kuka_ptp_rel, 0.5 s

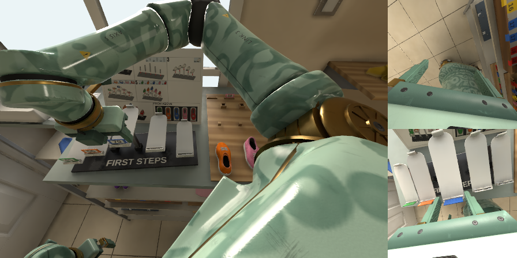R joints 116 25 -98 115 -129 116 96, 451 -102 995, 21 -20 -96, -72 -69 -1, 56. L joints 7 -3 -11 106 42 -129 56, 377 167 660, 0 0 -100, 0 -100 0, 110. Torso joints 268. Base. Head -50 49. Camera 146 -59 1299, 42 -50 -76, -76 -65 0

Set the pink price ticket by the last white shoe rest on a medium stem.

R: PTP_REL {A1 2.16, A2 -0.02, A3 1.02, A4 -0.67, A5 1.71, A6 1.42, A7 -1.66}
